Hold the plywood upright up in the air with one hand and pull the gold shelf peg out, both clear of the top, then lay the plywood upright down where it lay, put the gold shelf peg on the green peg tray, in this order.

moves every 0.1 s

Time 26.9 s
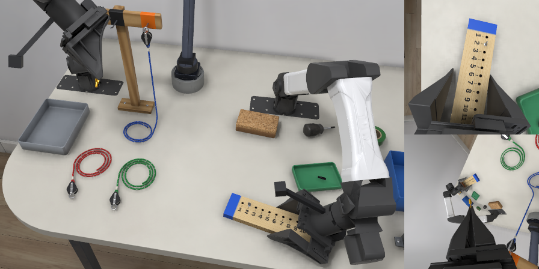C548 R450617393569565468464569562001 L539690354448583519536501593075

R499498498
hold
R499498498500499500500 L502509507
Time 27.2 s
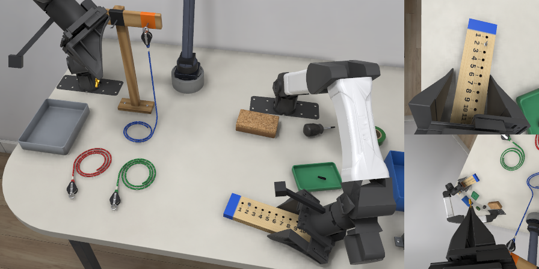C548 R450617393569565468463569562001 L539690354448583519536501593075

L501495505501502499500
L501480502499501499500
L499470499498500498500
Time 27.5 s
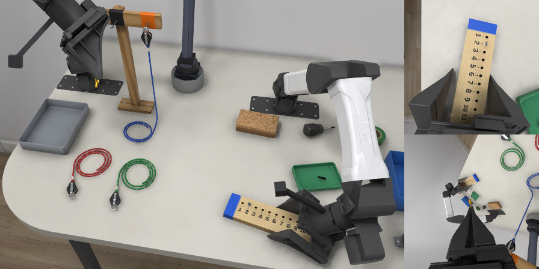C548 R449617392569565469463569562001 L539690354448583519536501593075

L495461498497499499500
L484449497493499501500
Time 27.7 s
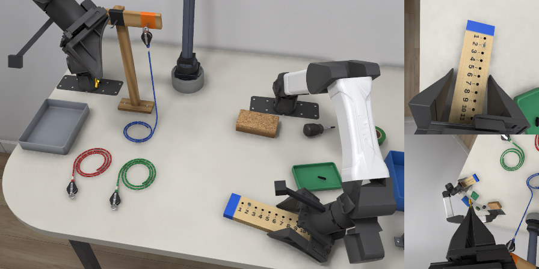C548 R449617392569565469463569562001 L539689355448583521536499593075

L470439499488499503500
L454433504484501506500
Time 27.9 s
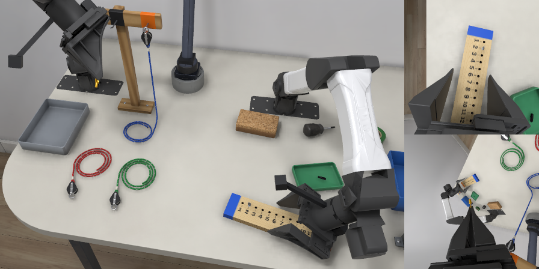C548 R449617392569565469463569562001 L538683354448584518536503593075

L440431511481504508500
L432435517480506510500
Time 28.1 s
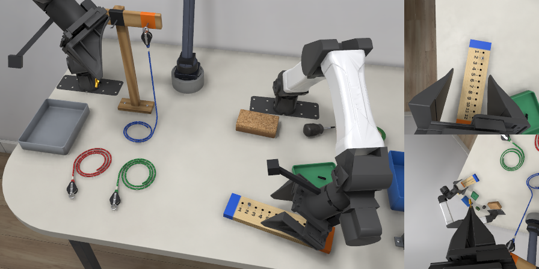C548 R449617392569565469463569562001 L532674355447584512537510592075

L430440520480508511492
L430443521481509512500
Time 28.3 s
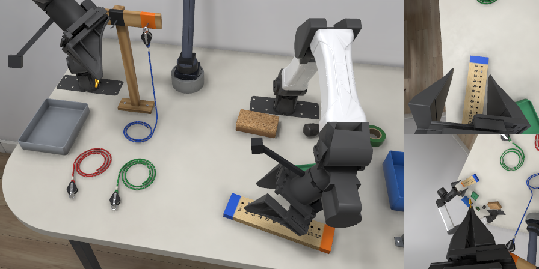C548 R449617392569565469463569562001 L523667358445583508541519589075

L431444521481511513484
L431441520481512514500
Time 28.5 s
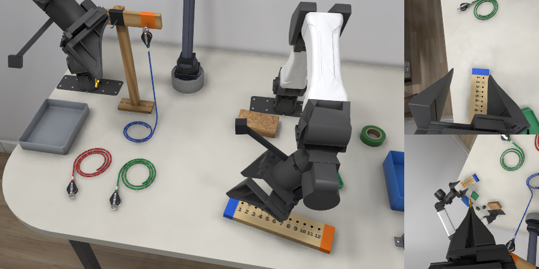C548 R449617392569565469463569562001 L514660362442581504545528585071

L430438520481513515481
L429436522482515515500
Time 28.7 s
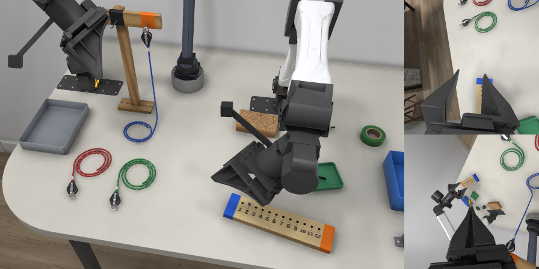C548 R449617392569565469463569562001 L505654364438579502549536580052

L429436525485516516492
L430441525489516516500
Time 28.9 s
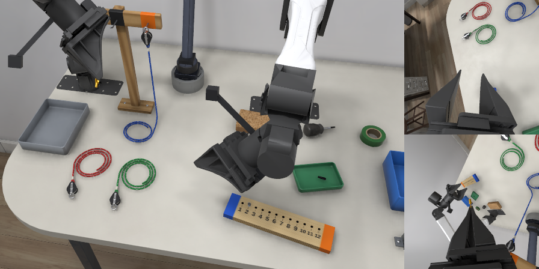C548 R449617392569565469463569562001 L496648368435576503552543574044

L431446525494517516492
L432447528497517516500
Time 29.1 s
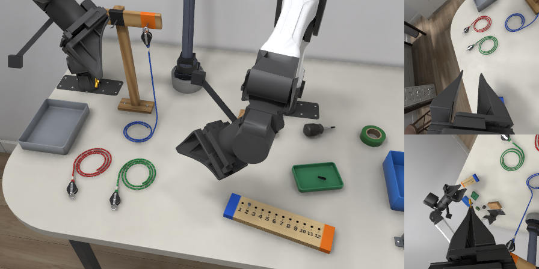C548 R449617392569565469463569562001 L487642371431572504555549567036

L432447529499518517492
L432450529501519517500
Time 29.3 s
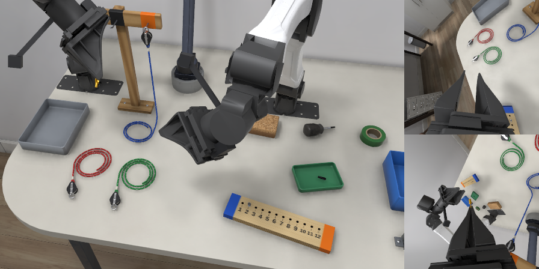C548 R449617392569565469463569562001 L481635374427568505556555562028

L433455529502519517492
L436461528503517515500
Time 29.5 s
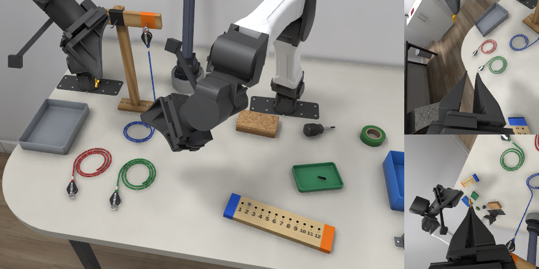C548 R449617392569565469463569562001 L472629377423563510557561555020

L441467525503515514500
L450475520502512512500
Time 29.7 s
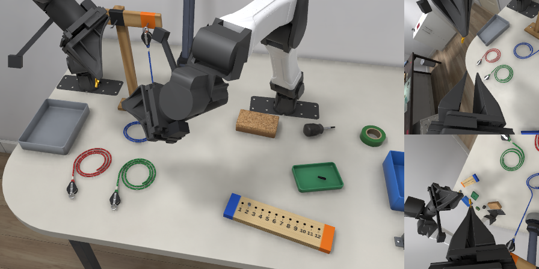C548 R449617392569565469463569562001 L461622381419557517557567548020

L460485515502509509500
L472493509502506506500
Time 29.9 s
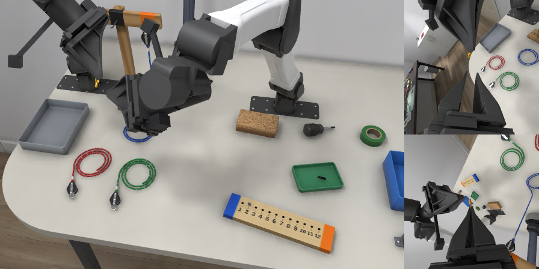C548 R449617392569565469463569562001 L455619384418553521556569545020

hold
hold
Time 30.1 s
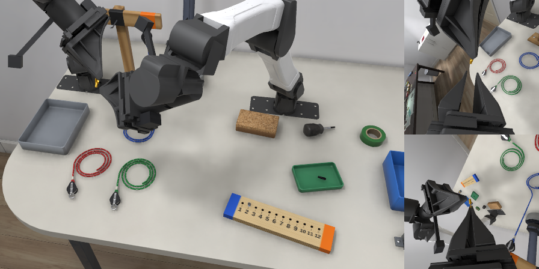C548 R449617392569565469463569562001 L453618385418552523556570545020

hold
hold
L492504502499501499500
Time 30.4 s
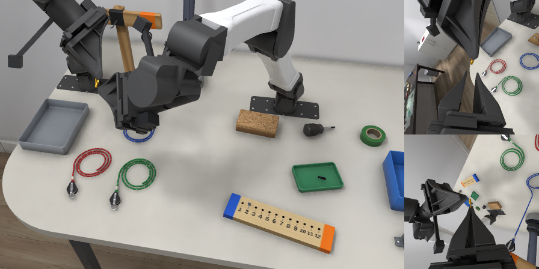C548 R449617392569565469463569562001 L452618385417552523556570545020

L490507506498500495500
L487503509496500496500
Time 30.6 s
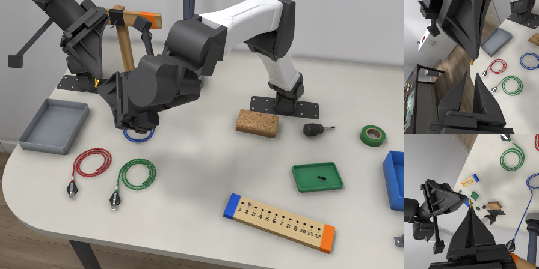C548 R449617392569565469463569562001 L452618385417551523556570544020

L486498512495499498500
L487498512
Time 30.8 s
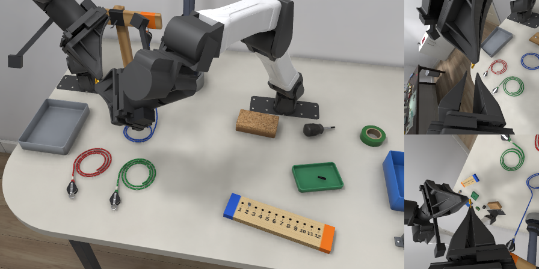C548 R449617392569565469463569562001 L451618386418552523557571543020

L490499509
L493498505
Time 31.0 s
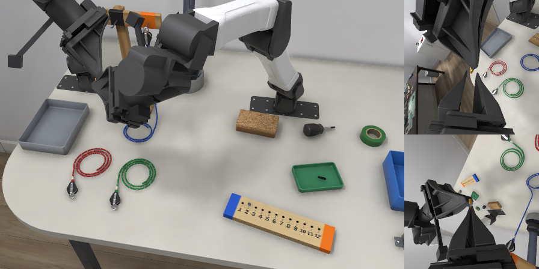C548 R449617392569565469463569562001 L449618388419553523558570542020

hold
L498492503497499501500
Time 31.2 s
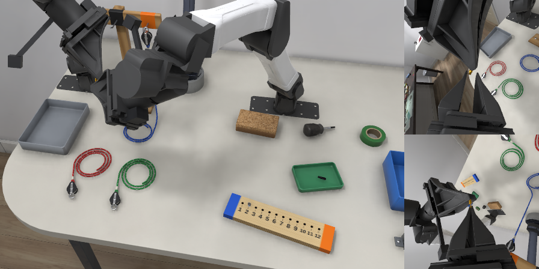C548 R449617392569565469463569562001 L448620389419554523558569543020

hold
L500490503
hold
L500489503
L502485503499500504500
L503481503500501506500
L504480503501501507500
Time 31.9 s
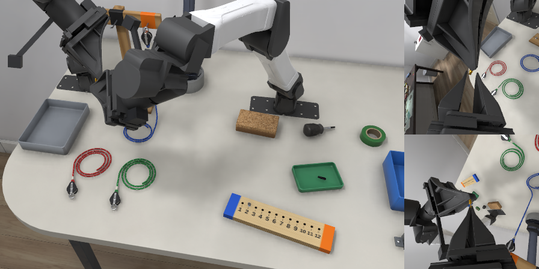C548 R449617392569565469463569562001 L448620389419554522558569543020

L504480503501501507494
hold
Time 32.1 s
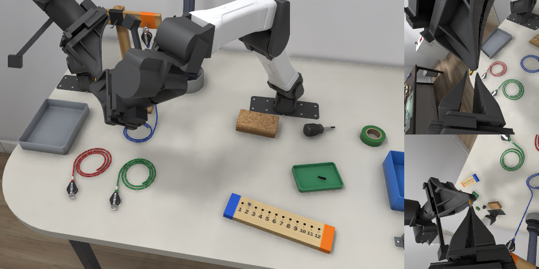C548 R449617392569565469463569562001 L448619388418553523557569543014

L503483504500501505500
hold
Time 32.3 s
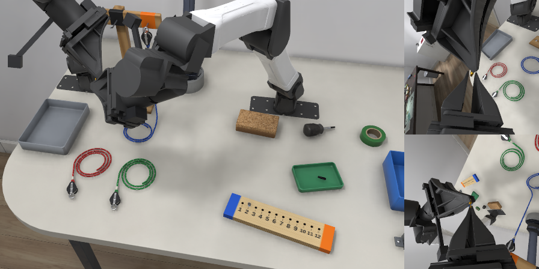C548 R449617392569565469463569562001 L448619389418552524557570543014

hold
L503486502499501504486
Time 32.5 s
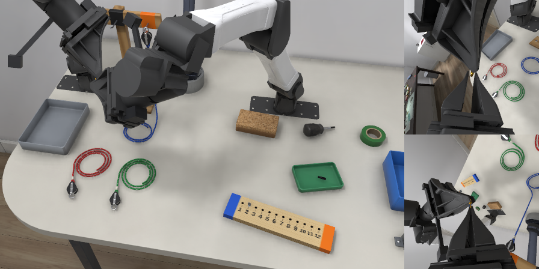C548 R449617392569565469463569562001 L448618389418552524557570543014

hold
hold
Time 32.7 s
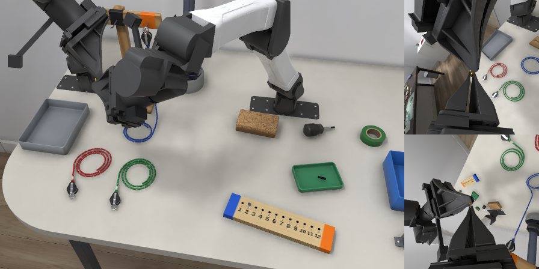C548 R449617392569565469463569562001 L448618389418552524557570543006

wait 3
R499498498500500500514
hold
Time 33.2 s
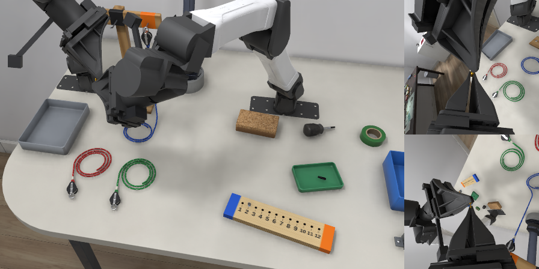C548 R449617392569565469463569562009 L448618389418552524557570543006

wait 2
R497494503500500499500 L508490501499501503500
R494487510499499498500 L517495500499502502500
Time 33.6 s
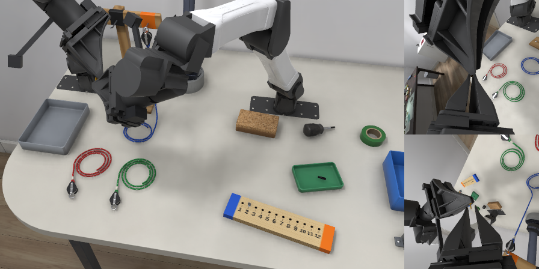C548 R449617392569565469463569562015 L448618389418551524557570543006

R489481516 L532505495497500498500
R485475519498500497500 L550517490495497492500
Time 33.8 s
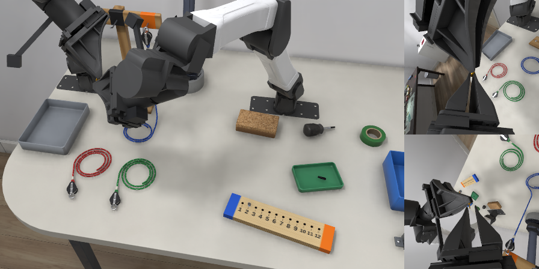C548 R448617393569565469463569562015 L449619388418551524557570543006

R482471521497501496500 L567527488493493486500
R480468522496501496500 L579533488492490480500
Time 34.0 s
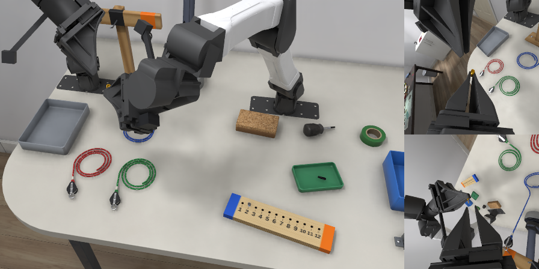C548 R446615394569565468464569562015 L455622386419554523558568544006

R480469519496501496520 L584536490490487475500
R481472515496502497500 L584537493489486472500
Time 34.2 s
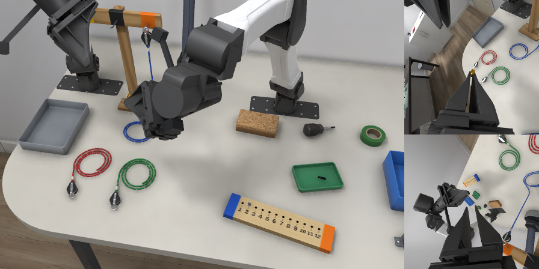C548 R443611396569563465466571562025 L465627384423561517561564546006

R485477510497501497530 L582537496488486471500
L580538498489486470500
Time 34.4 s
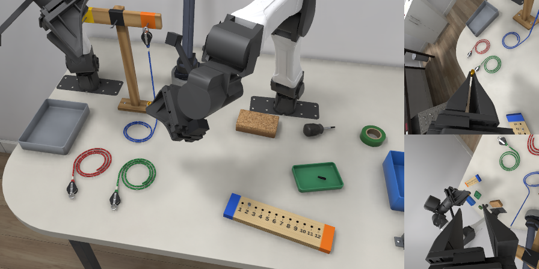C548 R440608397569562463468572561055 L475631383429570509565559548006

R496488508498499498520 L578538498489486469500
R499492507499499498500 L577538498489485469500
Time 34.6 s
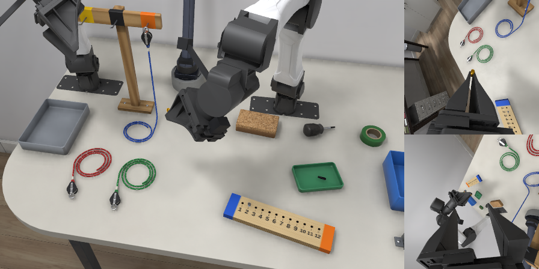C548 R439607397569562462468573561075 L484636383437578503568553550006

R501494506 L576537496489485469500
L574535494488484470500
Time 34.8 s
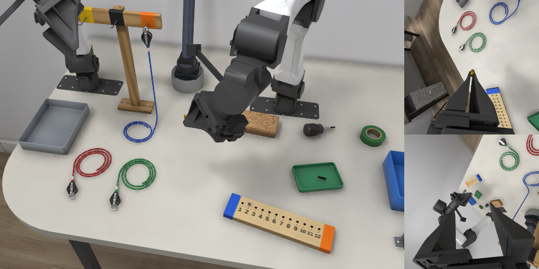C548 R439607397569562463468573561075 L493640382447585496571547553006

L573534493488483471500
L571532492488482471500
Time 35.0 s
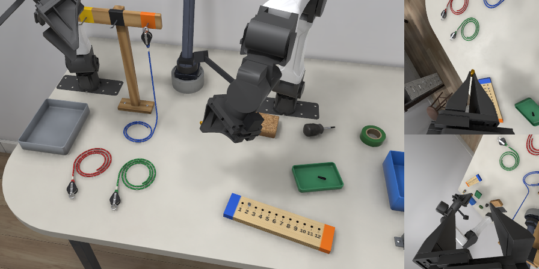C548 R439607397569562463468573561075 L502645382458590490572540556006

L570532492488481471500
L568530491487481471500
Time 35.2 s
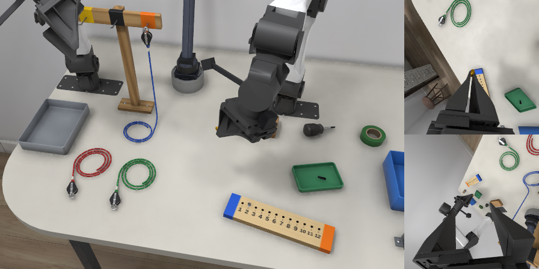C548 R439607397569562463468573561075 L510649382469594484573534560006

L568530490487481471500
L568529490487481472500
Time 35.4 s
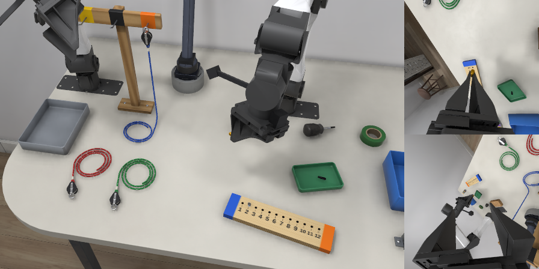C548 R439607397569562463468573561075 L518653382482596479572527563006

L568528490487481472500
L568528491486481472500
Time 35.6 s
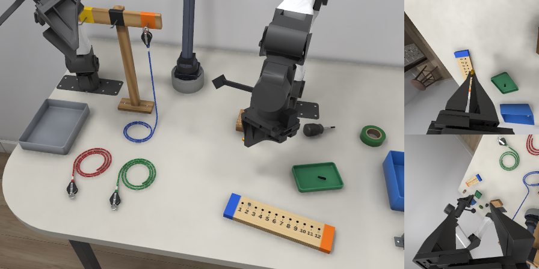C548 R439607397569562463468573561075 L524657382491597476571523566006

L567528491486481472500
L567528492486481472500
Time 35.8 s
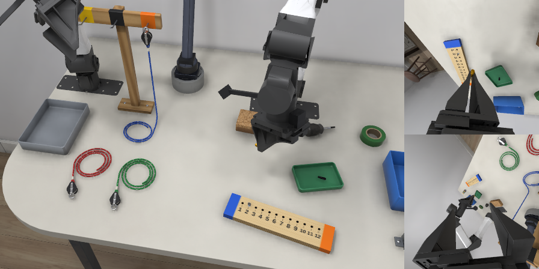C548 R439607397569562463468573561075 L534662382507596471568516571006

L566528491486481472500
L564527490485481473500
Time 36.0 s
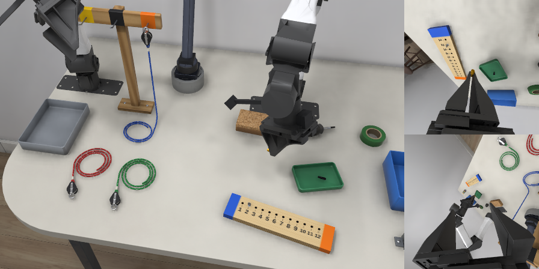C548 R439607397569562463468573561075 L542666382520593469565511576006

L561530492487482474500
L556534495490484476500
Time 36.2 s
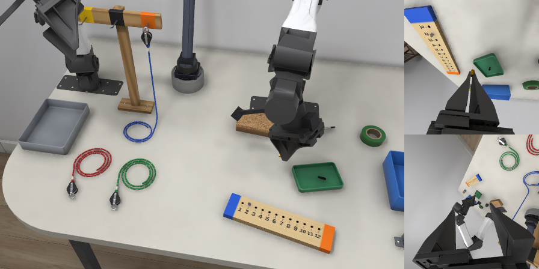C548 R439607397569562463468573561075 L547670383529590468562508578006

L548535499493486479500
L538533502496489483500
